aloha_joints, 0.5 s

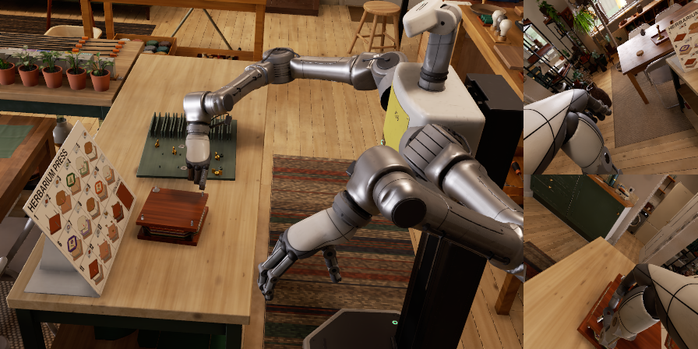R joints 64 48 -63 100 98 -59 -35, 625 -85 101, 0 0 -100, -2 100 0, 4, tips 17 37 123, 18 67 124, 7 48 70, -11 45 62. L joints 127 130 -102 99 -87 80 -172, 403 615 408, 0 -1 -100, -97 -26 0, 104, tips 9 10 133, 25 -112 135, 6 -113 135, -11 -113 131. Torso joints 728. Base. Camera 507 1358 1107, -3 -83 -55, -100 0 6
[2.215, 2.276, -1.786, 1.731, -1.523, 1.400, -3.006, 1.00, 0.009, 0.010, 0.133, 0.025, -0.112, 0.135, 0.006, -0.113, 0.135, -0.011, -0.113, 0.131, 1.115, 0.846, -1.098, 1.748, 1.710, -1.021, -0.606, 0.04, 0.017, 0.037, 0.123, 0.018, 0.067, 0.124, 0.007, 0.048, 0.070, -0.011, 0.045, 0.062, 0.728, 0.000, 0.000, 0.000]

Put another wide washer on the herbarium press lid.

[2.215, 2.276, -1.786, 1.731, -1.523, 1.400, -3.006, 1.00, 0.009, 0.010, 0.133, 0.025, -0.112, 0.135, 0.006, -0.113, 0.135, -0.011, -0.113, 0.131, 1.089, 0.829, -1.108, 1.728, 1.690, -1.005, -0.626, 0.00, 0.016, 0.042, 0.120, 0.019, 0.062, 0.122, 0.007, 0.048, 0.070, -0.011, 0.045, 0.062, 0.728, 0.000, 0.000, 0.000]
